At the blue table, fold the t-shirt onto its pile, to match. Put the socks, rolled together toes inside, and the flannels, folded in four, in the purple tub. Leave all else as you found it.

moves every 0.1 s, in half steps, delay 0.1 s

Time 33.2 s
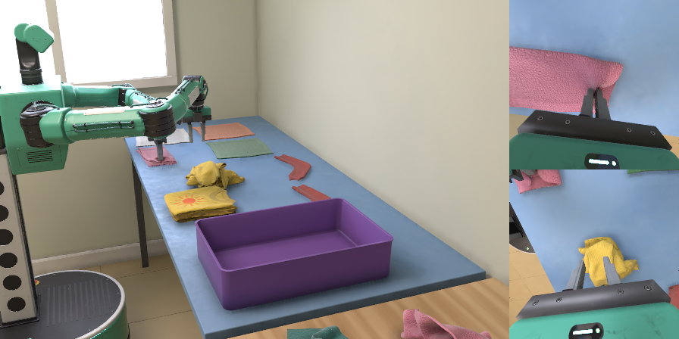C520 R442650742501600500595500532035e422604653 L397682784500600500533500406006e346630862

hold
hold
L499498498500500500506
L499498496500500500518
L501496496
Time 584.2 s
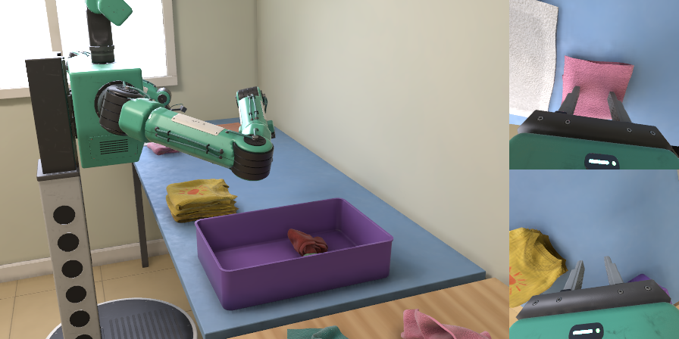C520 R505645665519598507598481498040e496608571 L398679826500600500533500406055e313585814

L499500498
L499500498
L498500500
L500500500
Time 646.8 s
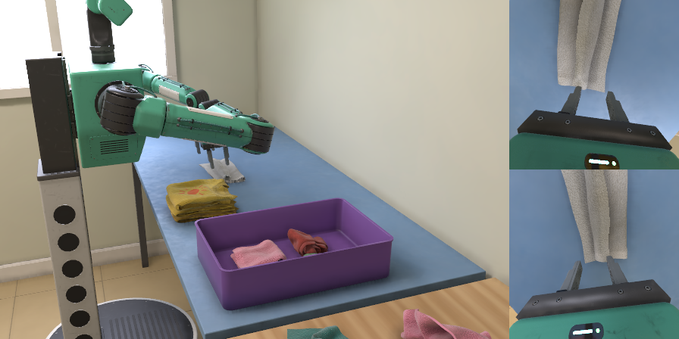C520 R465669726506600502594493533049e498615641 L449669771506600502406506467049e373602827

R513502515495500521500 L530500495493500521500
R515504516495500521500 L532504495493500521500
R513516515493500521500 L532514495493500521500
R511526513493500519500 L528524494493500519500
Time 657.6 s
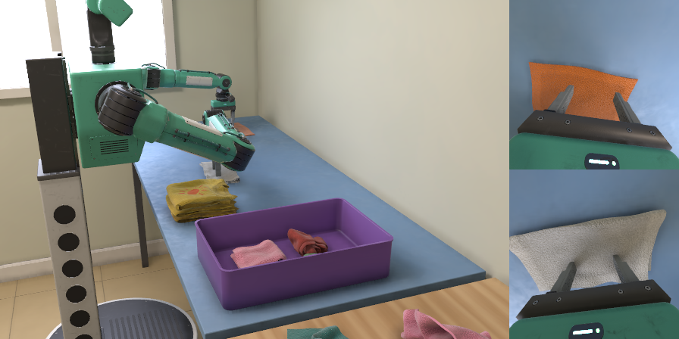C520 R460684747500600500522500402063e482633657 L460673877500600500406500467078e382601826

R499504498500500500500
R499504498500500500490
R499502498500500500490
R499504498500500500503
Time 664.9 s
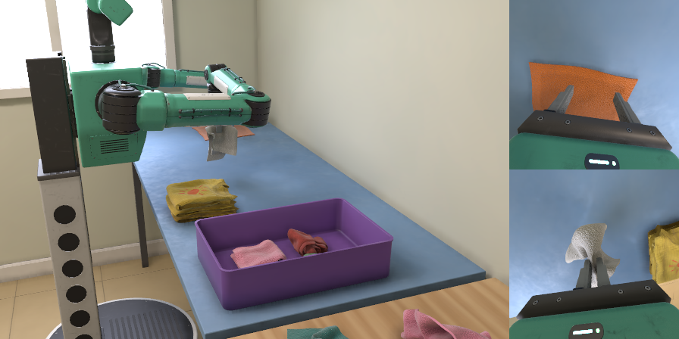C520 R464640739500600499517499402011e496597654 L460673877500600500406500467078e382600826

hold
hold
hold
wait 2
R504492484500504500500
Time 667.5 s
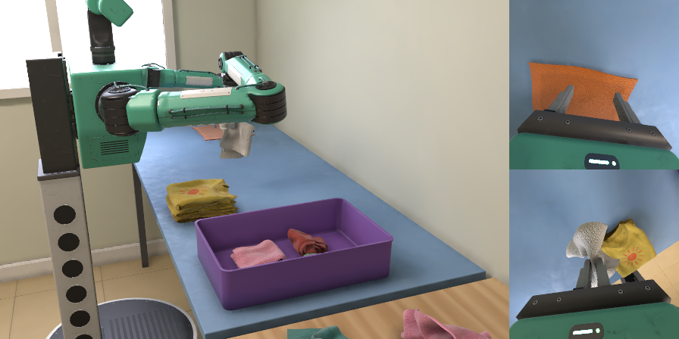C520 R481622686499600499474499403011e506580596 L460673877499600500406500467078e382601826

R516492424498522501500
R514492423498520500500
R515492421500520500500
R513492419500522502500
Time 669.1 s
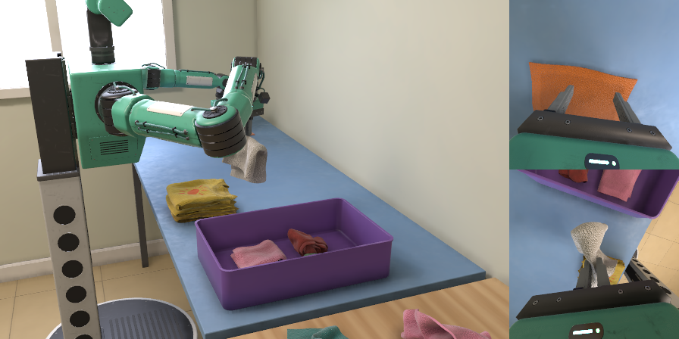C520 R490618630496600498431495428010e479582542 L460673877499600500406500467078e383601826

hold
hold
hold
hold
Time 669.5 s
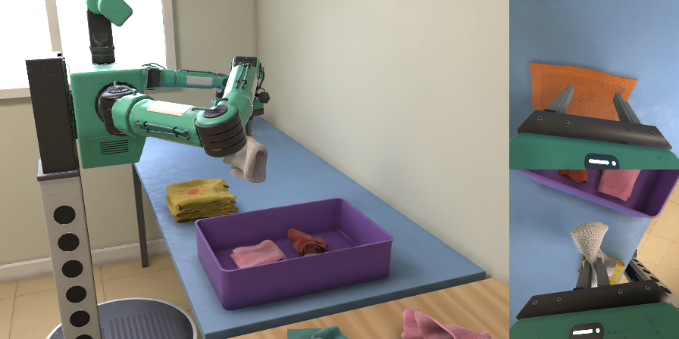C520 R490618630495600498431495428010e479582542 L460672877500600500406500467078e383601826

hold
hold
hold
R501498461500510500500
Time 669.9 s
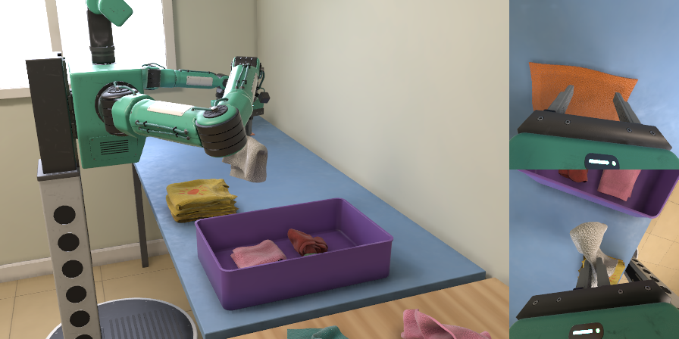C520 R490618630495600498431495428010e479582542 L460673877499600500406500467078e383601826

R506496425498520500500
R505496409500524502500
R505498411500522502500
R508498416498522501500
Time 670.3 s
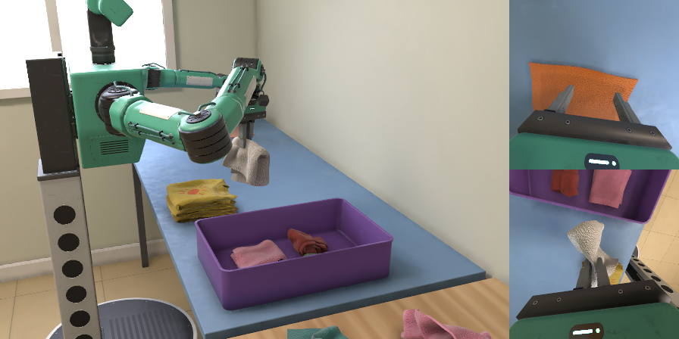C520 R491617615494600498422494438010e465584529 L460672877500600500406500467078e382601826

R507498417498522501500
R507498417497518503500
R508498416495514503500
R506500413495512505500
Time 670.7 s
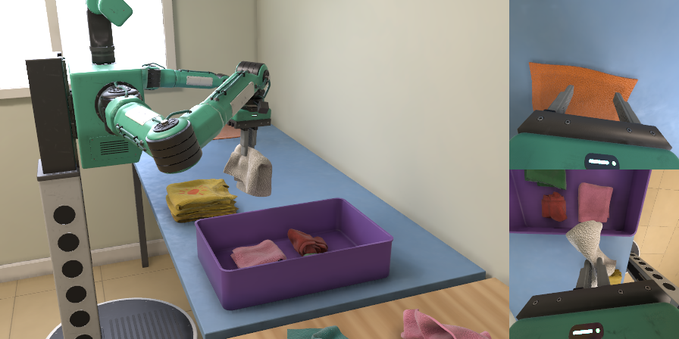C520 R493617597492600498414492449010e450585520 L460673877499600500406500467078e383601826

R505502411496510507500
R507504411496510507500
R507504411495510505500
R504504415495510505500
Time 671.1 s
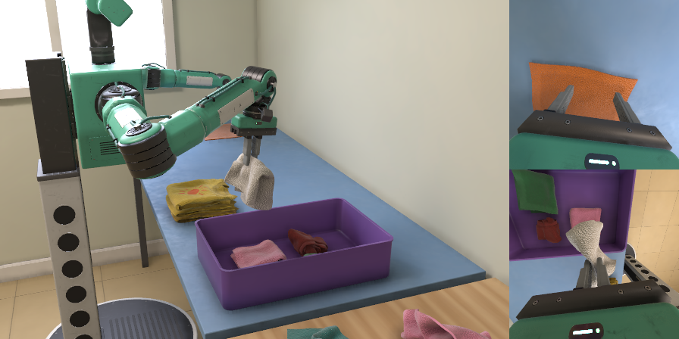C520 R495618578487599496411486456010e438586515 L460672877499600500406500467078e383601826

R503506418494510507500
R504506425494508507500e475506492
R502508433497508505500e479506493
R500508438497508505500e483502494
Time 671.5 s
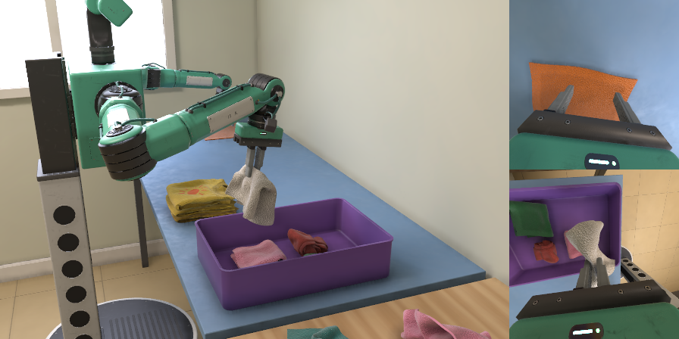C520 R496620561482598494410481462010e430586513 L460673876499600500406500467078e383602826

R499506444495508505500e487500495
R498508456495508505500
R496510464497508505500
R497516470496506509500
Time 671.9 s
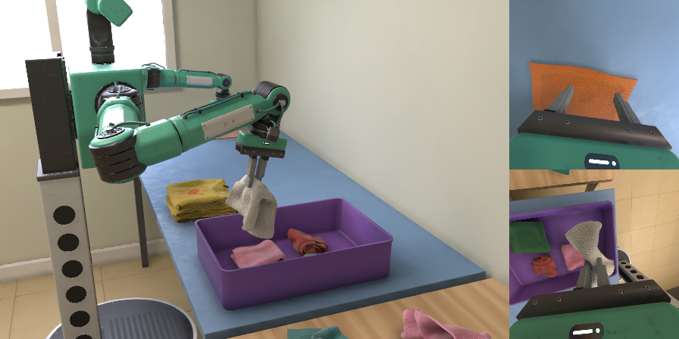C520 R496622550478597492408477467010e427586513 L460672876499600501406500467078e383601826

R496524474495502513500
R495534478494500515500
R496540481494500515500
R496546483495500513500
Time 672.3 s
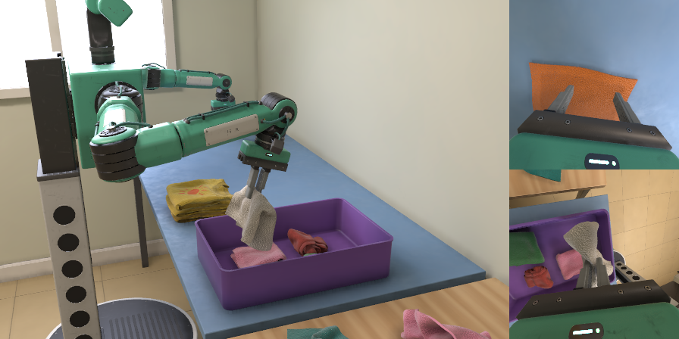C520 R495628545469594490411467470010e429586513 L460672877499600500406500467078e383601826

R495548485495500513500
R495548488495500511500
R496548491495500511500
R496546493495500511500
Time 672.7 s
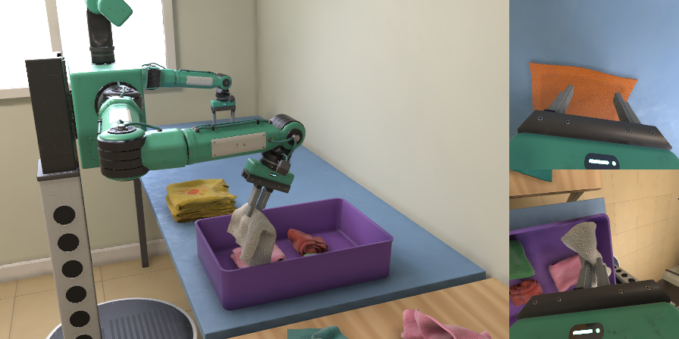C520 R495639542461591486414458471010e432585514 L460672876499600501406500467078e383601826

R495540495496500509500
R497522497
R497506497500500502500
hold
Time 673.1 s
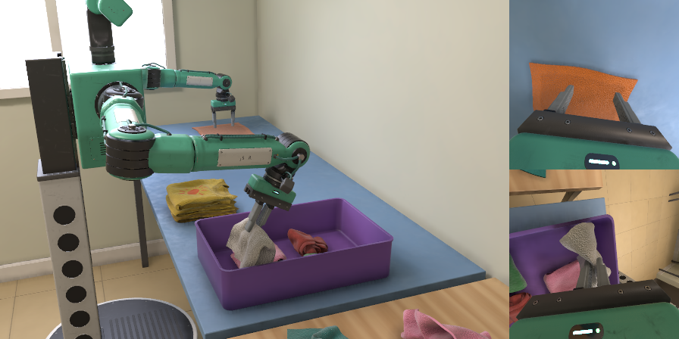C520 R495646541456588484416453472010e434586514 L460672876499600501406500467078e383601826

R498498500
hold
hold
R498498501500500502500
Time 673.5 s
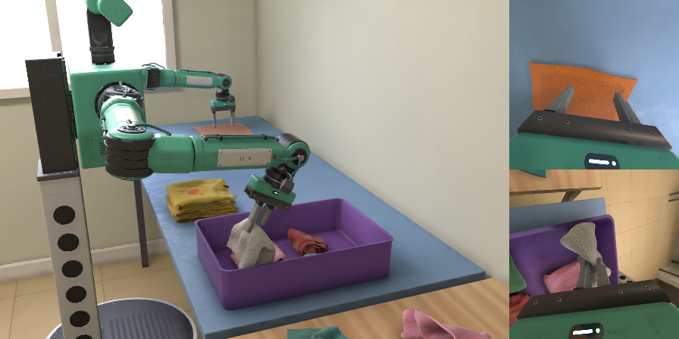C520 R495646541456588485416453472010e434586514 L460672877499600501406500467078e383601826

hold
hold
hold
hold
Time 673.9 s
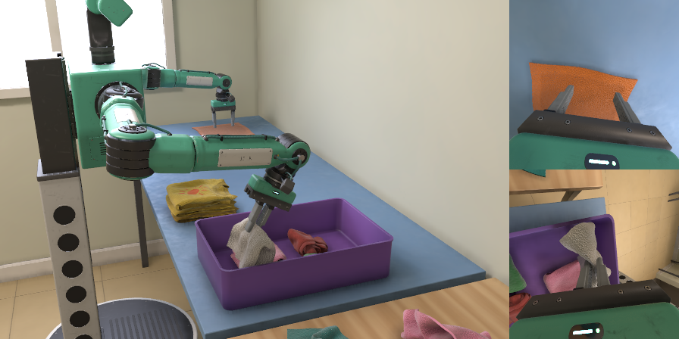C520 R495646541455588485417453471010e434586514 L460672876499600501406500467078e383601826

hold
hold
hold
hold
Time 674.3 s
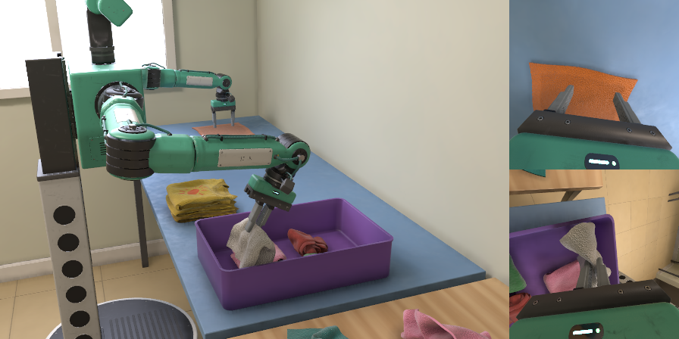C520 R495646541455588485417453471010e434586514 L460672876499600501406500467078e383601826

R492506498500500502500
R487512495499500504500
R483514492499500504500
R485514492499500504500
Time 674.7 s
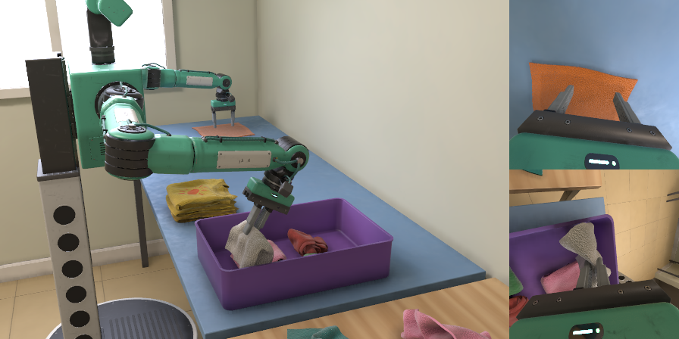C520 R493648540454587484417452472010e433585514 L460672876499600501406500467078e383601826

R487516495497500505500
R489518495497500505500
R491520496499498506500
R495520497499498506500
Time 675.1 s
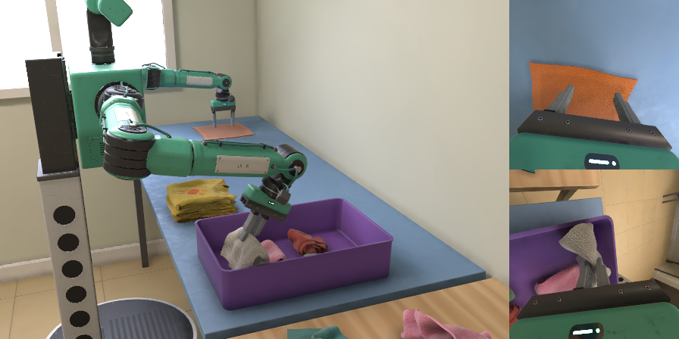C520 R490652539451586483419448472010e434585514 L460672877499600500406500467078e383601826

R500520500499500506500
R508520502499500506500
R516520504497500505500
R521520507497500505500
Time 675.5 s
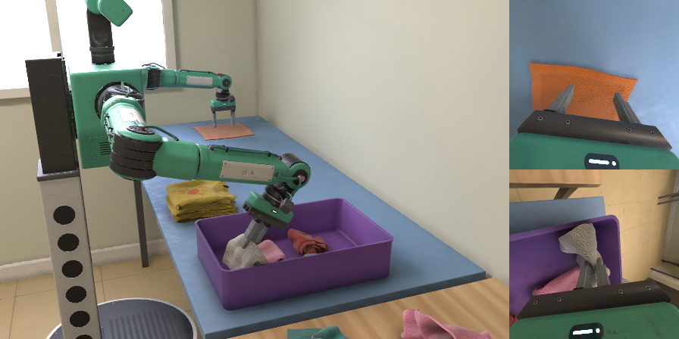C520 R492657539448583482421445472010e439587516 L460672876499600501406500467078e383601826

R524520510499500506500
R528520511499500506500
R526520510497500505500
R525520508497500505500
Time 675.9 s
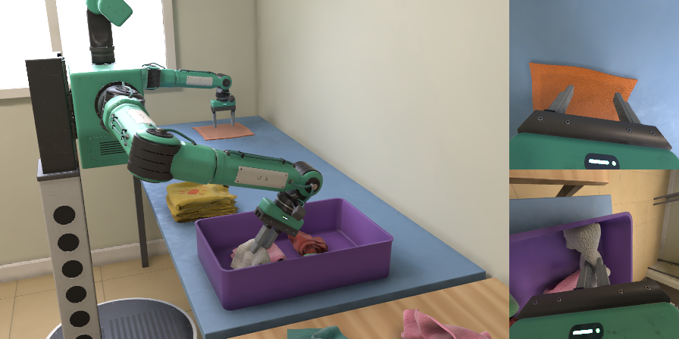C520 R499662542445581481423441474010e447589519 L460672876499600501406500467078e383601826

R523520508499500504500
R522520509499500504500
R522520509499500504500
R523520508499500506500
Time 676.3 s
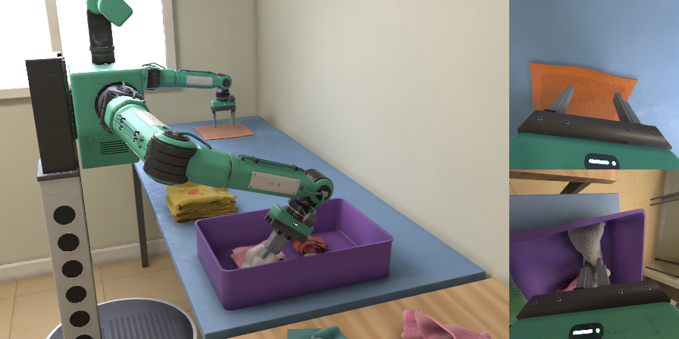C520 R504667543442579480425439474010e455592523 L460672876499600501406500467078e383601826

R523518508
R522518509497498503500
R520518509497498503500e534506522
R521516507499500504500
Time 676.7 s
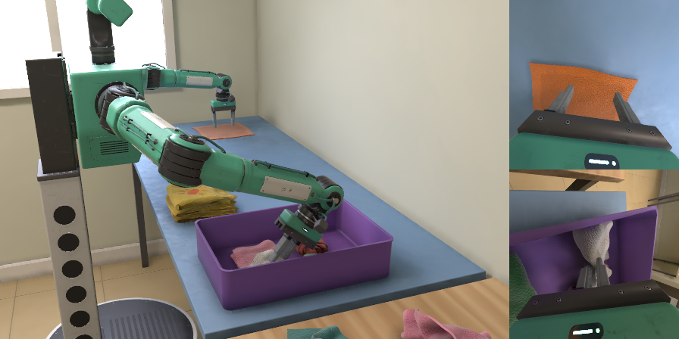C520 R509671545440577479427436474010e462595527 L460672876499600501406500467078e383601826

R521514507
R517514506
R515514506
R515512506
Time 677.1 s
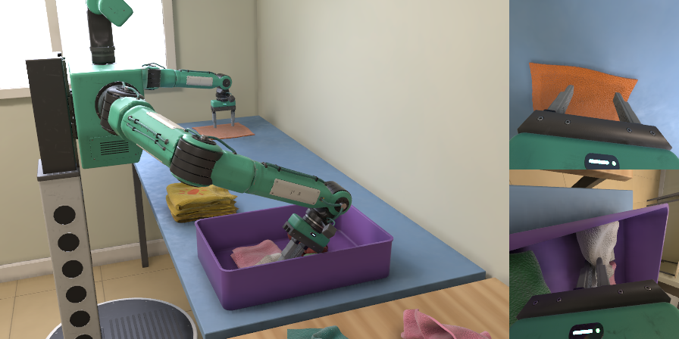C520 R514675547439577479428436475010e467596531 L460672876499600501406500467078e383601826

R515510506
R515510506
R513510505
R510506502
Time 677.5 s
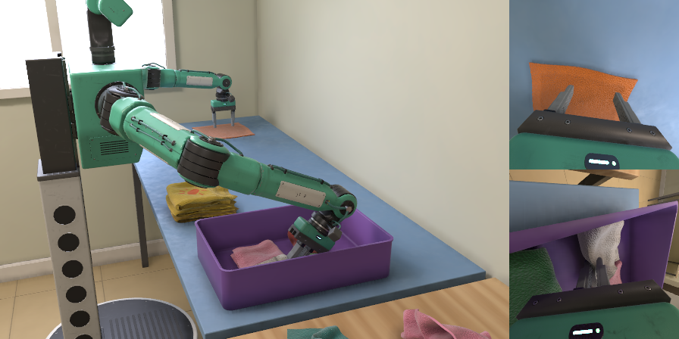C520 R518677548439577479428436475010e470598534 L460672877499600501406500467078e382601826

R503502503
R500500500
hold
hold
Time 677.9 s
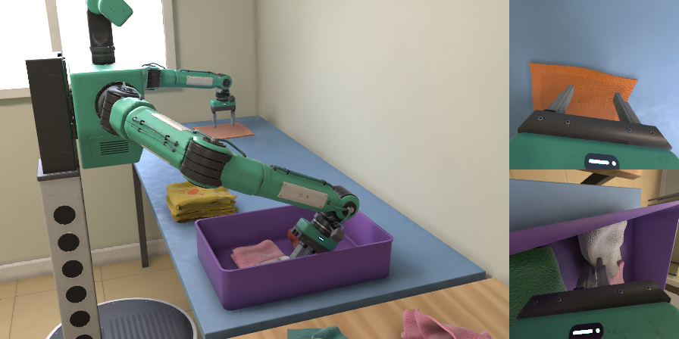C520 R518678548439577479428436474010e471599534 L460672877499600501406500467078e382601826

R498496500500500500510
R498494500500500500526
R498494500
R498494500
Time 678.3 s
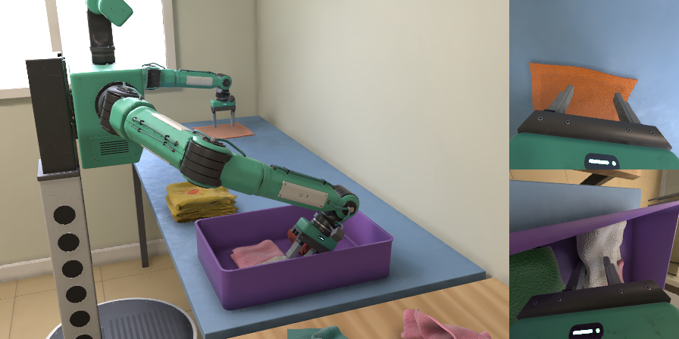C520 R518677548439577479428436474036e470598534 L460672877499600500406500467078e382601826

R498494500
R500494500
R508492502502500492500
R515490506506500483500
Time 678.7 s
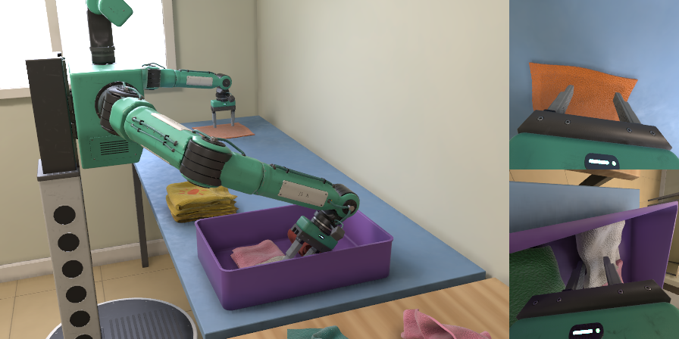C520 R519676549441578479426438474036e470598534 L460672877499600500406500467078e382601826

R519484507507500479500
R519476507507500481500
R519468507507500481500
R519462507507500481500
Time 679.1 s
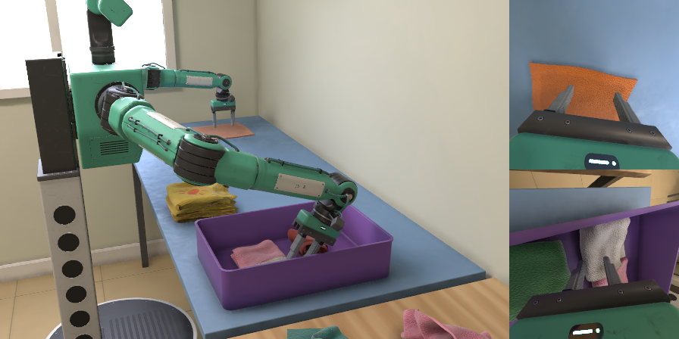C520 R524672550453587484418451471036e466595530 L460672877499600501406500467078e382601826

R521452507507500481500
R519450507507500481500
R509466504
R502488500501500496500
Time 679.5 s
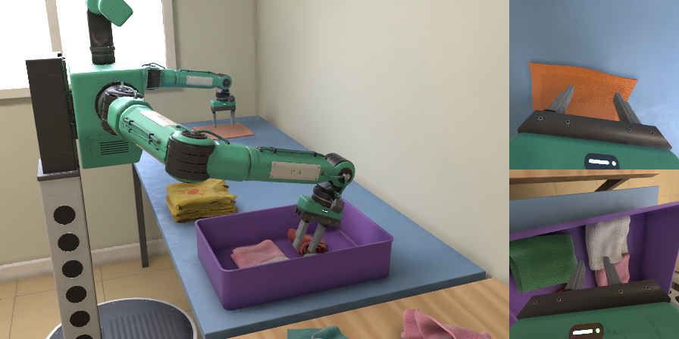C520 R528663552464593487413462469036e462592527 L460672877500600500406500467078e383601826

hold
hold
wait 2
R496498499
hold
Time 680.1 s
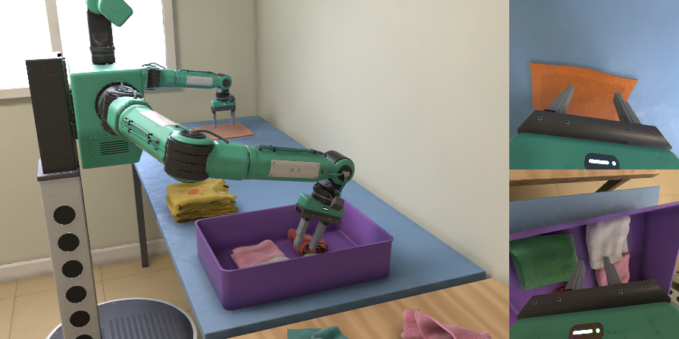C520 R528663552465593487412463469036e462592527 L460672876499600501406500467078e383601826

R496500499
hold
hold
hold
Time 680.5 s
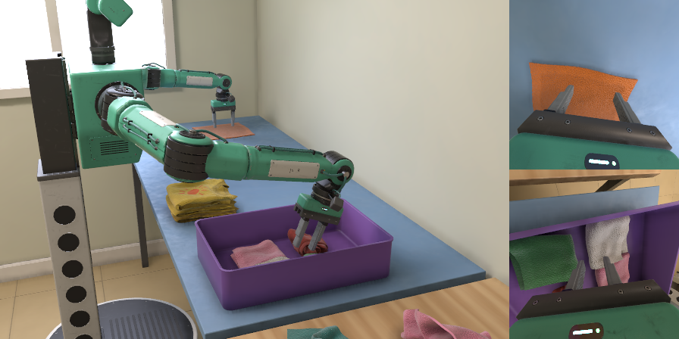C520 R527663551465593487413462469036e462592527 L460672877499600501406500467078e383601826

R494498501503500497503
R488498499504500491506
R484498498505500487500
R482498498505500487503
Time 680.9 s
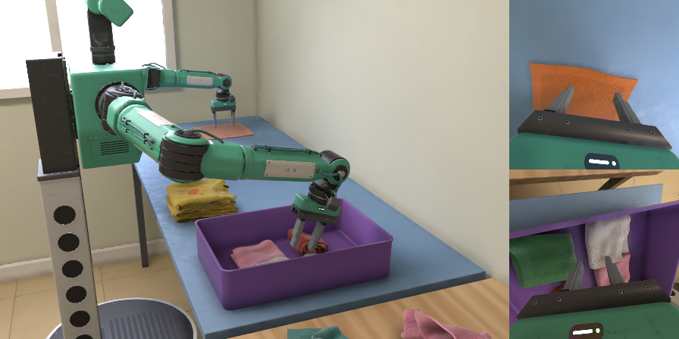C520 R526663551470595490411468468042e457591524 L460672876499600500406500467078e383601826

R480500499506500485500
R478500499506502483505
R474500498507502481500
R469502499507500481504
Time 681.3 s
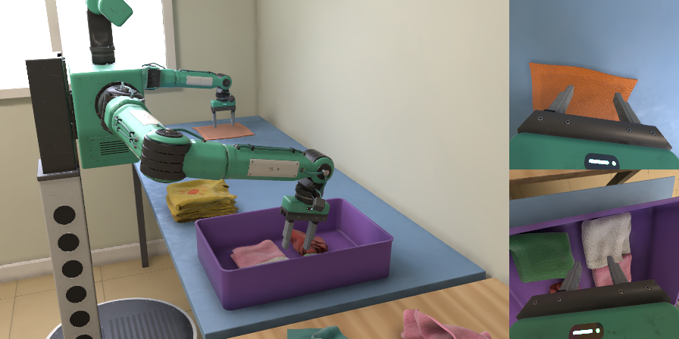C520 R521663551482598494407481468050e448589519 L460672877499600500406500467078e383601826

R467502498507500481500
R466502496507500479504
R462506495509500480500
R460508497509500480504
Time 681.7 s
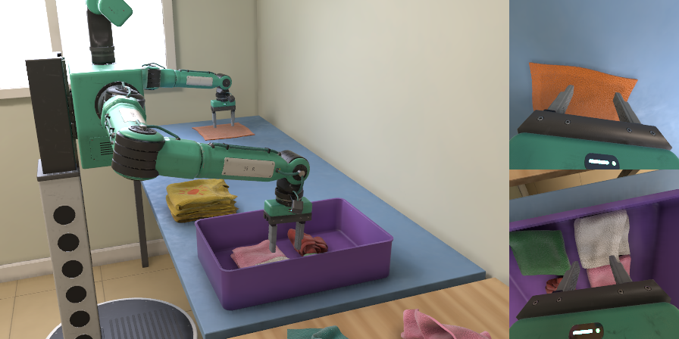C520 R514664551497600499406497467058e434585514 L460672877499600500406500467078e383601826

R456512496507500479500
R454516495507500479503e435488488
R460520497507500481500e442492492
R468522496506500483500e456492496
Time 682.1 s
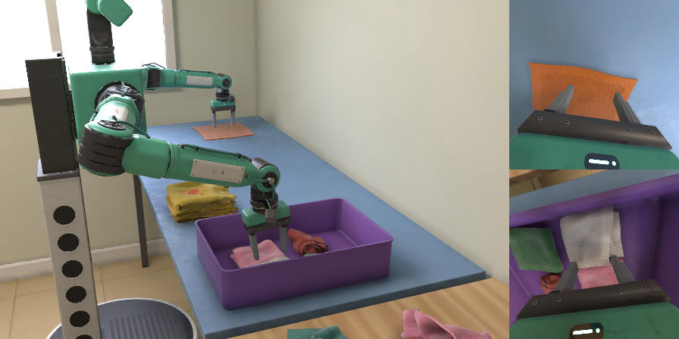C520 R505668550513599504406514468065e419582511 L460672876500600500406500467078e383601826

R478524497505500487500e468494496
R488526497504500491500
R492530498503500495500
R494528499501500496500
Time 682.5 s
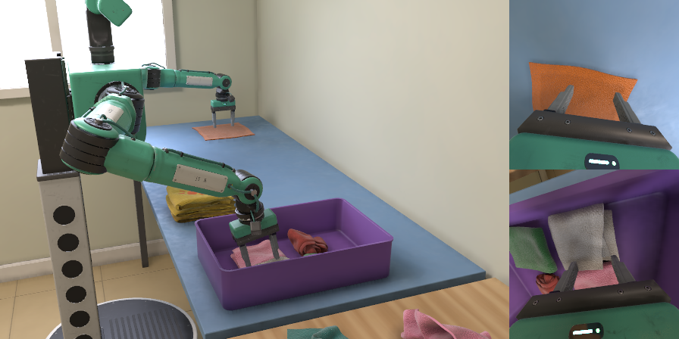C520 R501674550520598508408522468065e414581511 L460672877499600500406500467078e383601826

R496516499
hold
hold
R500506500
R500514500
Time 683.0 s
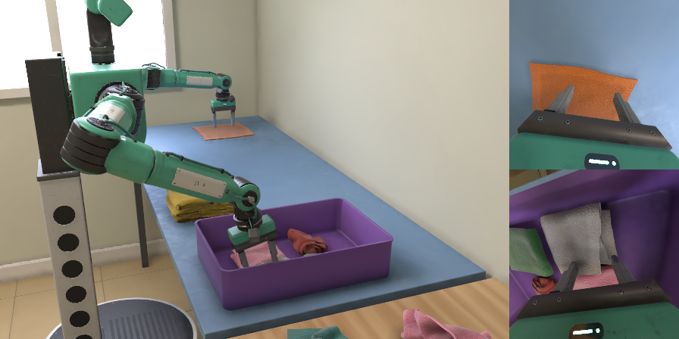C520 R501676550521597507408523468065e415581511 L460672876499600501406500467078e383601826

R498518500
R499516498
R499510498
hold
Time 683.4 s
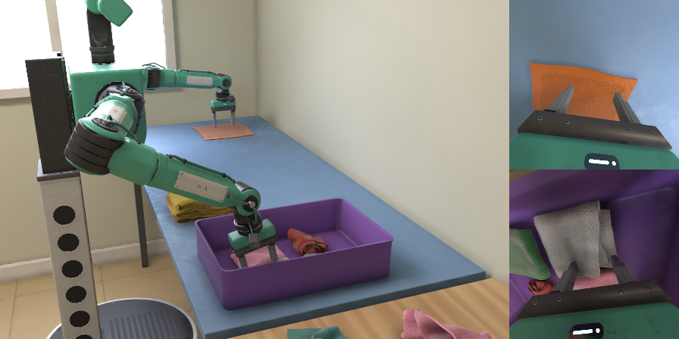C520 R501680550521597508408523468065e417581511 L460672877499600501406500467078e383601826

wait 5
R498500500
hold
hold
R498502500
R498502500500500500496
R497500497
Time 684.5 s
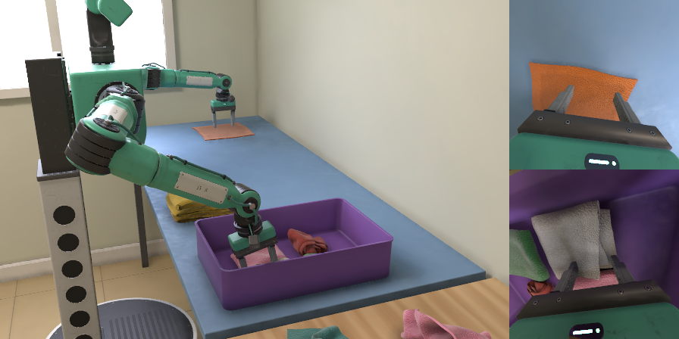C520 R501680550521597507408522468061e417581511 L460672877499600500406500467078e383601826

R495500497500500500496
R494502499
R494502499500500500496
R495500497
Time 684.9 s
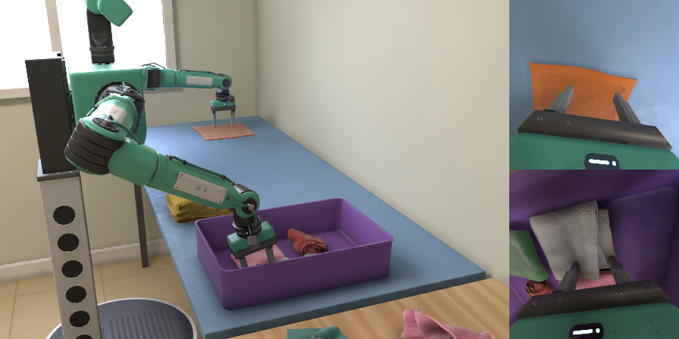C520 R500681550521597507408522468053e417581511 L460672877499600500406500467078e383601826

R495502497500500500496
R494502499
R494502499500500498496
R494502499
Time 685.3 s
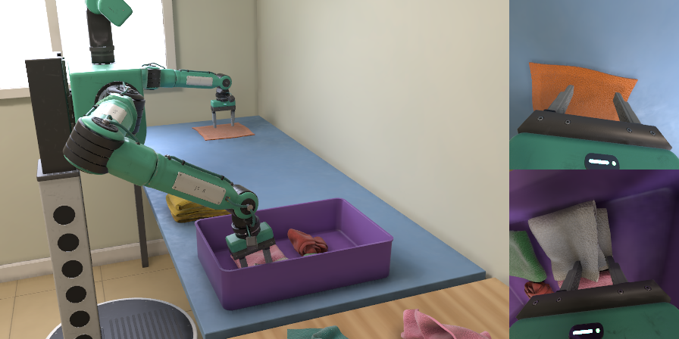C520 R500681549522597507408523468045e416580511 L460672877499600500406500467078e383601826

R494500499502500500496
R493502496
hold
hold
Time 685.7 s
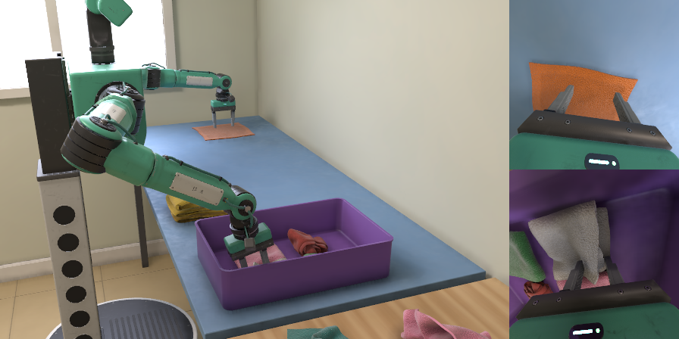C520 R499681549522597508408523468041e415580511 L460672877499600500406500467078e383601826

hold
R498502500
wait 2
R498490500
R498480500
R498472500
R498468500
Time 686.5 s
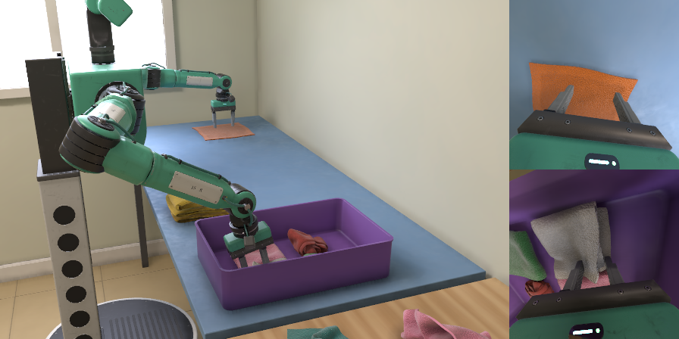C520 R499679549521597508408523468041e413579511 L460672876499600501406500467078e383601826

R498462500
R500460502
R501458504498500501500
R501460504
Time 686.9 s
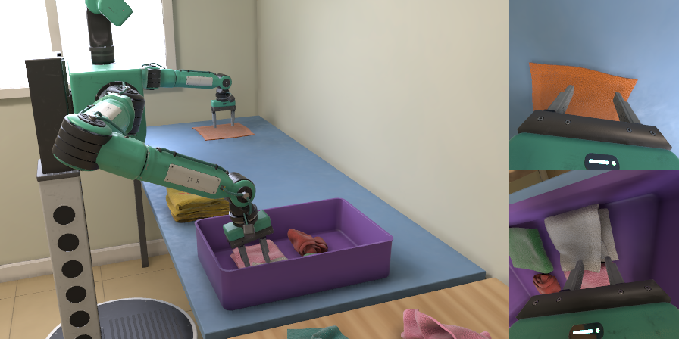C520 R498671549521597508408522468041e410578511 L460672877499600501406500467078e383601826

R503462505
R502466507500502502500
R502470507
R501476506e502508500
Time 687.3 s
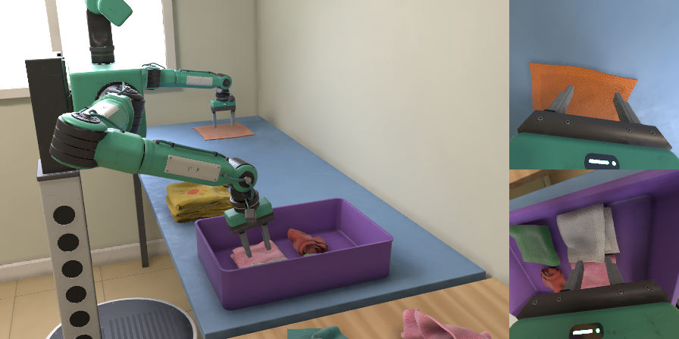C520 R499663551520598506407521469041e409578511 L460672877499600501406500467078e383601826

R499486504
hold
hold
hold
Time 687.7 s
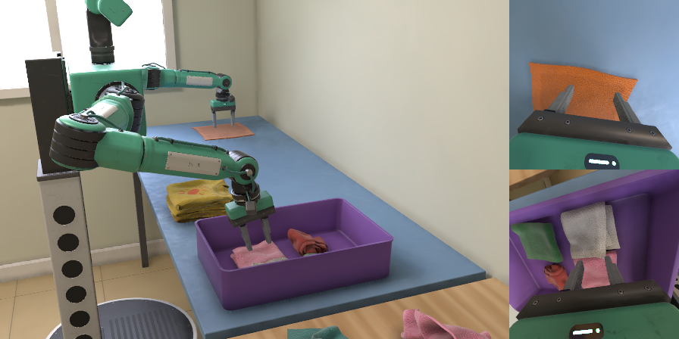C520 R500661551520598506407521469041e409578511 L460672877499600501406500467078e383601826

hold
hold
R500500498
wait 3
R496486507499492498500
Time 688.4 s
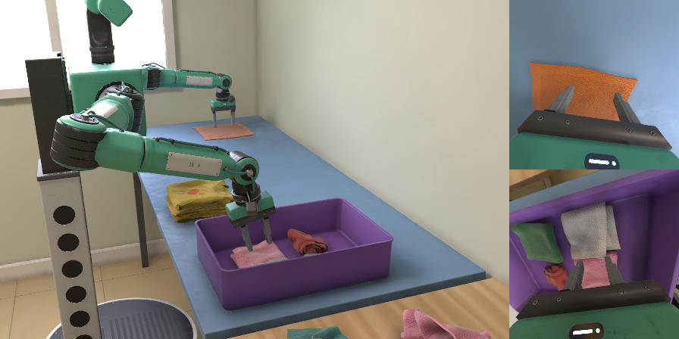C520 R500661551520598506407521469041e409579511 L460672877499600501406500467078e383601826

R495472513497484495497 L498500500
R494462517497480495500 L498502500
R493460521498476493500 L498504500
R492460525496472493500 L498504500
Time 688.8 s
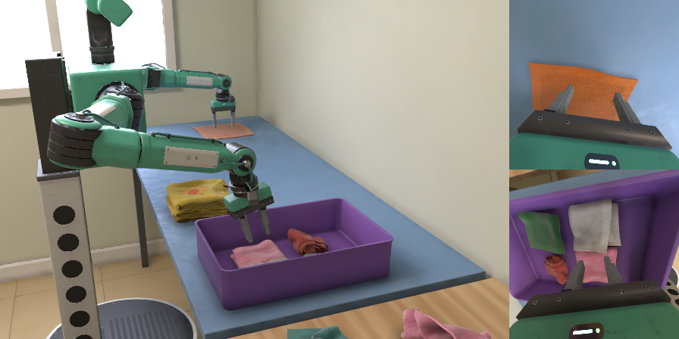C520 R499654555523597507414523455038e406578511 L460673877500600501406500467078e383601826

R493462529496470493497 L499504498
R493466531496470491500 L499504498
R492470535494468490500e494508499 L498506500
R491472537492466492500 L498506500499500498500
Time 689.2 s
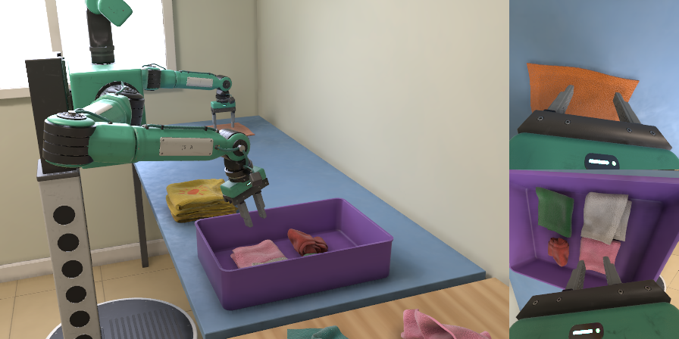C520 R497646562527596509429526435035e404578511 L460675877500600500406500467078e383602826

R493476539492466492500 L498504500
R494478542492466492500 L498504500500500500500
R494480542492468492500 L500504500
R495482540492470490500 L500504500
